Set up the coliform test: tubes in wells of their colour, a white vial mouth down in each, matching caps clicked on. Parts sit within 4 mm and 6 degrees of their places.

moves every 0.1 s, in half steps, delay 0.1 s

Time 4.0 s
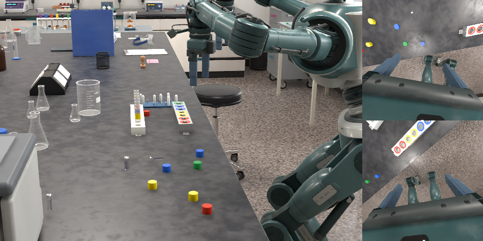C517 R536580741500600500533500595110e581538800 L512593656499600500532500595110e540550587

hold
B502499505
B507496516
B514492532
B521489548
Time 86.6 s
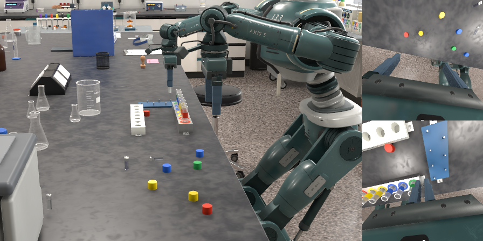C517 R488625784500600500490499600010e547560831 L519593582500600500490500600110e591556571

R520470399e459488476
R521478398e454488471
R522484396
R522488396
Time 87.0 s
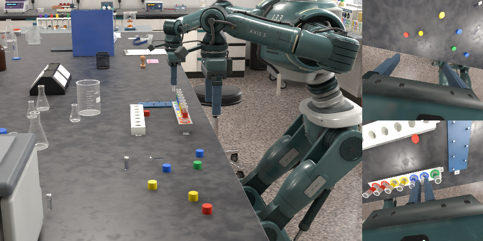C517 R493620763500600501490499600010e537558824 L519593582500600500490500600110e591557571

R522490396
R522494396
R523496394497500501500
R523498394e442492426
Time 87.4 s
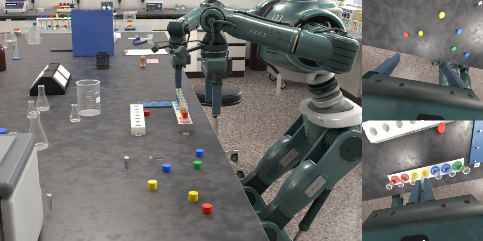C517 R497619743500600500490500600010e525557812 L519593582500600500490500600110e591556571

R522500396
R518500403
R518502416
R511502440
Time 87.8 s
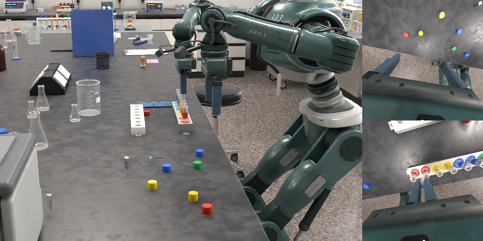C517 R501619723500600500490500600010e515556796 L519593582500600500490500600110e591556571

R505500473
hold
hold
R500500500
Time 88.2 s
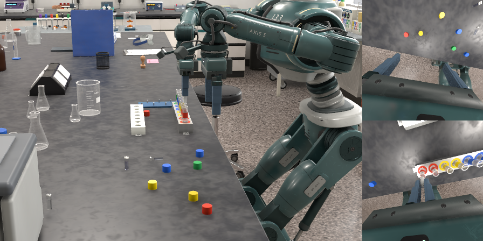C517 R502619720500600500490500600010e513557793 L519593582500600500490500600110e591556571

R500506500
R503516499
R504526502
R502532501
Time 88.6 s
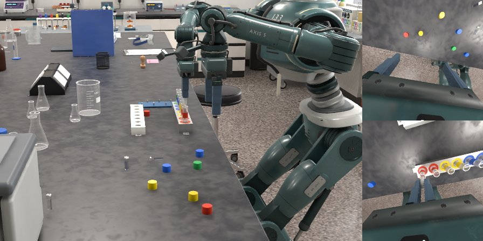C517 R502622720500600500490500600010e513558793 L519593582500600500490500600110e591556571

R500534500
R500530500
R502520501
R500508500
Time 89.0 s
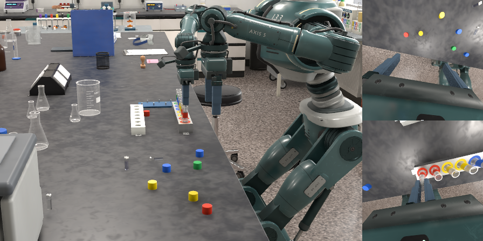C517 R502628720500600500490500600010e513561793 L519593582500600500490500600110e591556571

hold
hold
R500500500500500500530
hold
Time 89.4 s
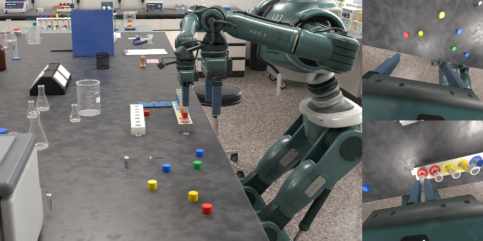C517 R502629720500600500490500600015e513561793 L519593582500600500490500600110e591556571

hold
hold
hold
hold
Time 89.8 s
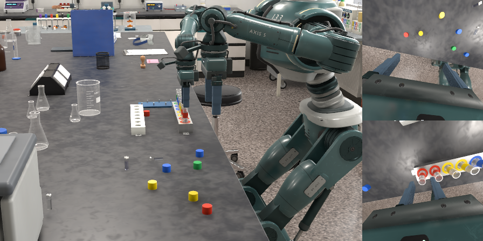C517 R502629720500600500490500600040e513561793 L519593582500600500490500600110e591556571

R501492498
R501476498
R504468475
R508472438e479482441
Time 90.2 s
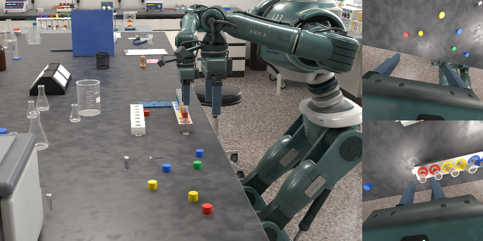C517 R503625718500600500490500600040e512560792 L519593582500600500490500600110e591556571

R514490406e472490412
R516510393
R517526391
R517534391
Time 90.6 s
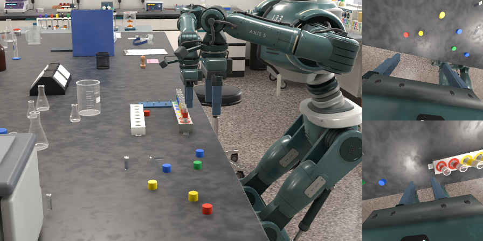C517 R506625697500600500490500600040e507560771 L519593582500600500490500600110e591557571

R517540391
R516542393
R517544396
R517546396
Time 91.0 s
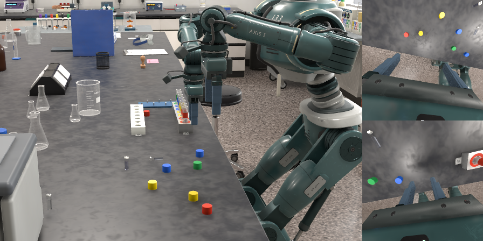C517 R510635671500600500491500600040e508566748 L519593582500600500490500600110e591557571

R516544402
R513538416
R508528443
R503514472
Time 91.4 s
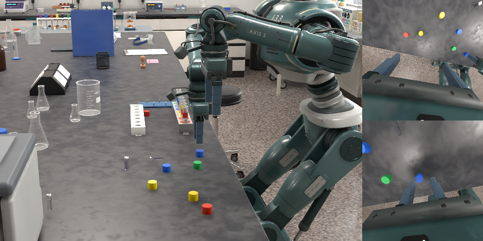C517 R513643656500600500490500600040e515572730 L519593582500600500490500600110e591557571

hold
hold
hold
R501518503
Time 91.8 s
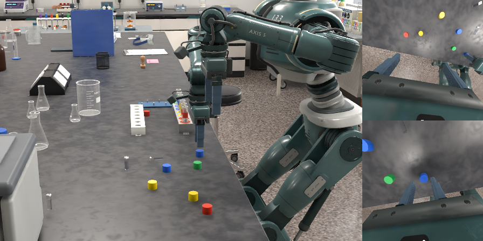C517 R513643656500600500490500600040e515573729 L519593582500600500490500600110e591557571

R503538506
R503548506
R501542503
R502526501
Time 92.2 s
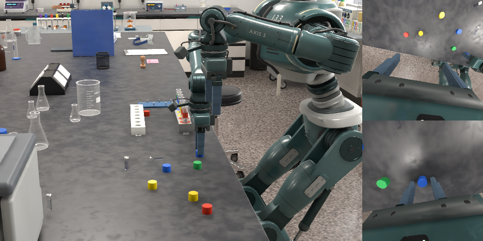C517 R513651657500600500491500600040e516577729 L519593582500600500490500600110e591557571

hold
R500500500
hold
R500500500500500500476
R500500500
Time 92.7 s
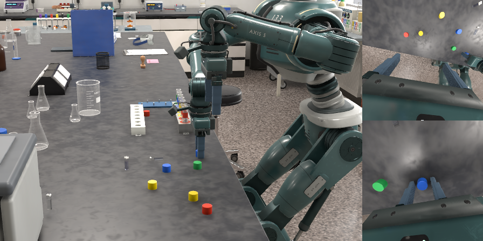C517 R513652657500600500491500600034e516578729 L519593582500600500490500600110e591557571

hold
hold
hold
hold
R500494500
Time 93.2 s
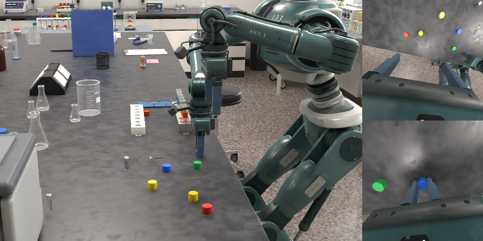C517 R513652657500600500491500600024e516578729 L519593582500600500490500600110e591557571

R500466504500500500490
R497438514
R493426544
R489428576
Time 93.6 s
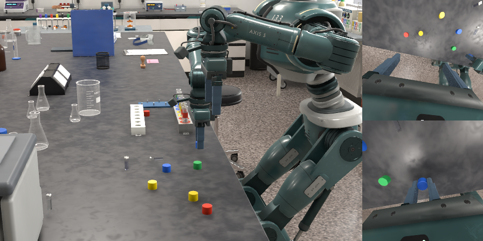C517 R512640663499600500490500600024e513571734 L519593582500600500490500600110e591557571

R487440597
R486456606
R483466611
R483472613
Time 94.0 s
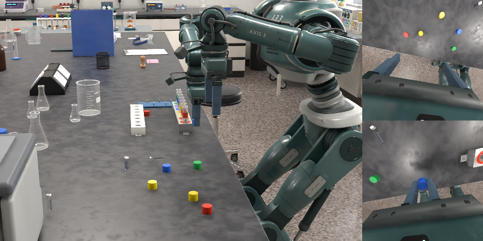C517 R510631682499600499490501600024e507564756 L519593582500600500490500600110e591557571

R484478614
R483482616
R485484617
R485486617
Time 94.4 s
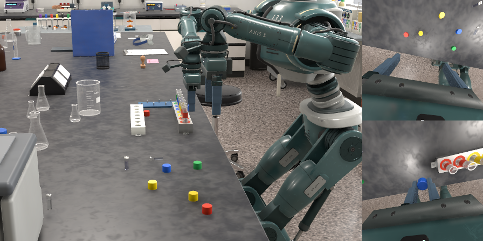C517 R506627706500600499490501600024e509560781 L519593582500600500490500600110e591557571

R485488617e537484608
R483492616e545486606
R483494616 Le498502499
R485496617
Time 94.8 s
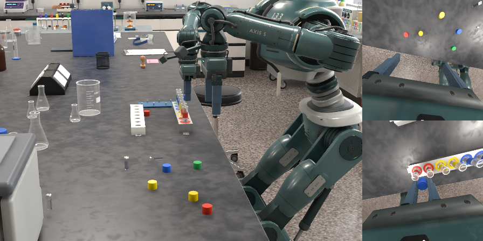C517 R503624731500600499490501600024e519558804 L519593582500600500490500600110e591556571

R483496616
R483494613e572492582
R484500614
R485504612
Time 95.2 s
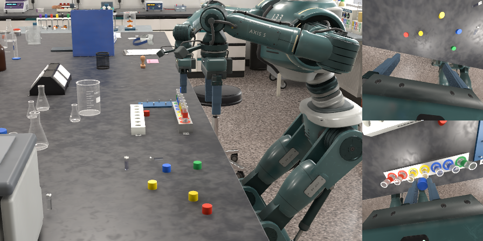C517 R499624758500600499490501600024e534558822 L519593582500600500490500600110e591556571

R486510602
R490514583
R493510546
hold
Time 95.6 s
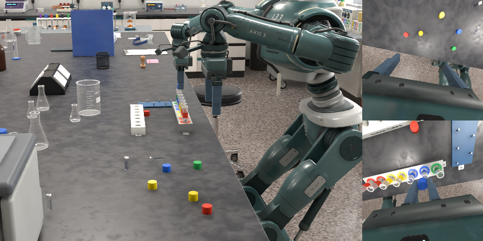C517 R497626772500600499490501600024e545560829 L519593582500600500490500600110e591556571

R499500502
R500500500
hold
R499508497
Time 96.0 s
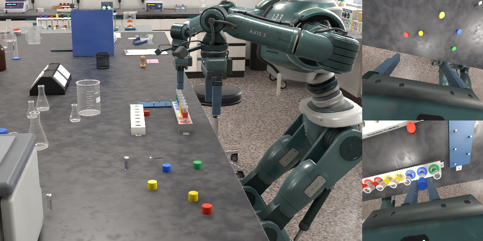C517 R497626773500600500490500600024e545560829 L519593582500600500490500600110e591556571

R496518498
R496524498
R498528499
R500526500
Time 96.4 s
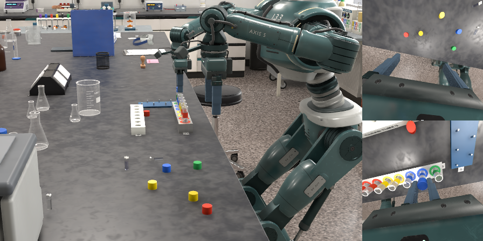C517 R497631772500600500491500600024e544561829 L519593582500600500490500600110e591556571

R500522500
R500518500
R500516500
R502516501
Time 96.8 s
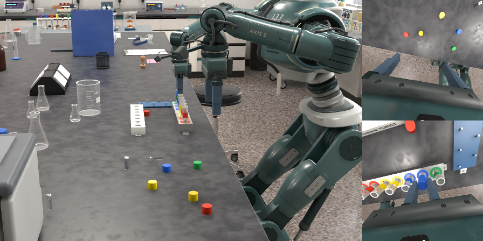C517 R496633772499600500490500600024e543562829 L519593582500600500490500600110e591556571

hold
R504508502
R504500502
hold
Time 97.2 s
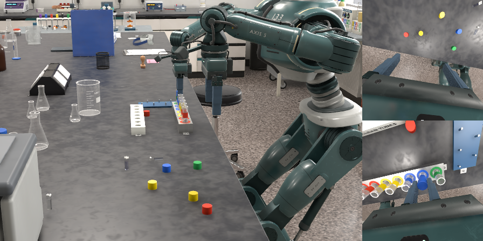C517 R497633772500600500491500600024e544562829 L519593582500600500490500600110e591556571

R500500500
hold
hold
R500500500501500498510
R500500500500500500509
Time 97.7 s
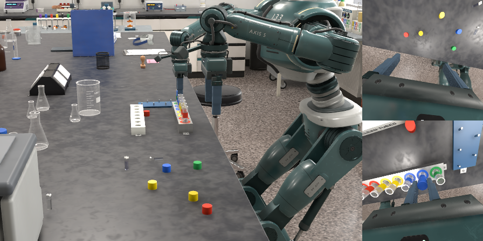C517 R497633772500600500491500600028e543562829 L519593582500600500490500600110e591556571

R500500500500500500500
hold
R500496500
R500488500
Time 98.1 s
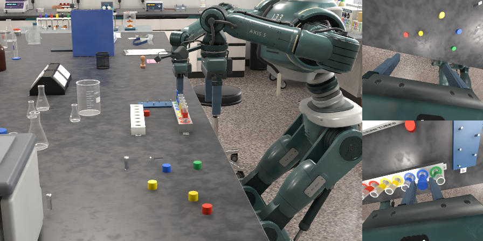C517 R497632772500600500491500600033e544562829 L519593582500600500490500600110e591556571

R500478500
R497472501
R497478501
R497488501
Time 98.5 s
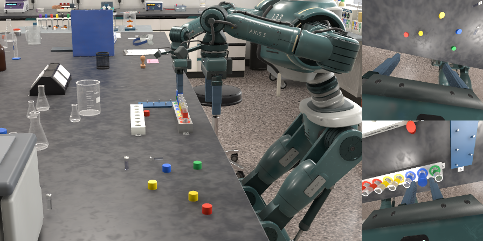C517 R497628772500600500491500600033e544561829 L519593582500600500490500600110e591556571

hold
hold
hold
R501502498500500500476
hold
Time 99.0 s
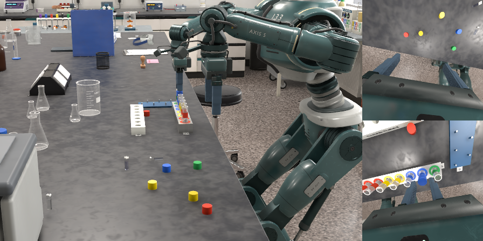C517 R497627772500600500491500600025e544561829 L519593582500600500490500600110e591556571

hold
hold
hold
hold
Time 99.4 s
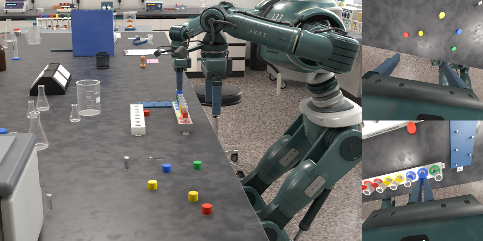C517 R497627772500600500490500600007e544561829 L519593582500600500490500600110e591556571

R500502500
R500510500
R500518500e498498499 Le499500502
R500522500
R501530503
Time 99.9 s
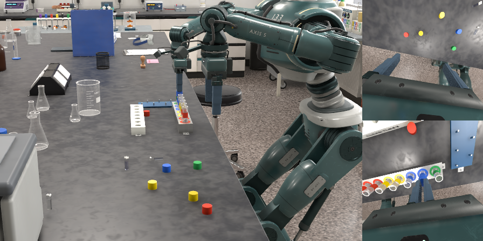C517 R496629772499600500490500600007e544560829 L519593582499600500490500600110e591556571

R503540504
R504542505
R504542505
R504530505
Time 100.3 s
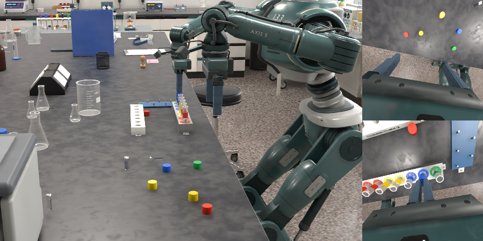C517 R496629772499600500490500600007e543560828 L520593582499600500490500600110e591556571

R504506505
R503494504
R501494503
R500494500
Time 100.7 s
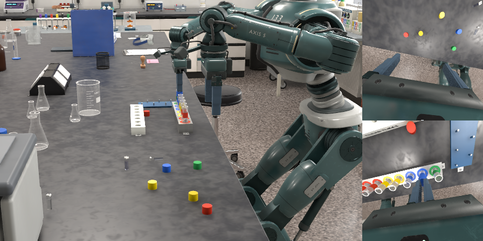C517 R497628772500600500490500600007e544560829 L519593582500600500490500600110e591557571

hold
hold
R497484528500500500526 L494528477500500500460
R491470559 L488558455500500500460
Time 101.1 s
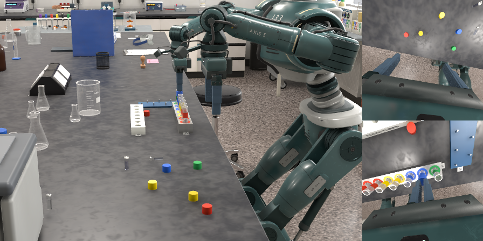C517 R496626776500600500491500600011e545560830 L518597579500600500490500600103e591557571

R488464586 L487582443500500500460
R485466603 L486594441500500500460
R484468610 L486602441500500500460
R485472608 L486602445499500502460
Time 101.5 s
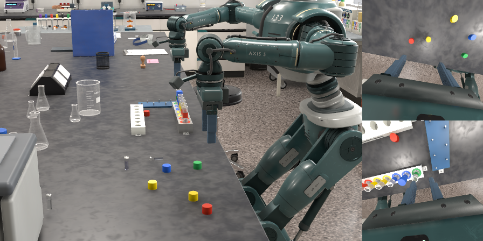C517 R493619795500600500490500600033e556560835 L516614568501600500490500600072e590559571

R487476597 L487604448499500502468
R491480581 L488604450
R493488546 L489598462
L492588473
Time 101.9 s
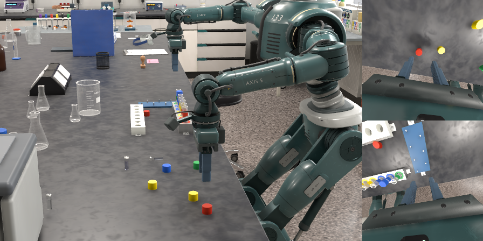C517 R491615811500600499490501600033e562560837 L514636558500600500491500600040e585563572

L496552486
hold
L500500500
hold
